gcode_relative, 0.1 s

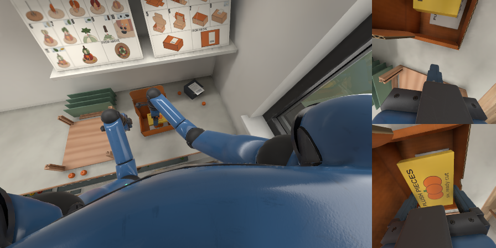R 542 96 99, -2 21 -98, -100 -5 1, 89. L 505 255 122, 26 1 -97, -97 -5 -26, 0. Base. Camera 91 -15 830, 44 -10 -89, -23 -97 0

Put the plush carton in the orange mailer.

T1 G91 G1 X0.7 Y0.5 Z-19.9 A0.0 B0.0 C0.0 S85.1
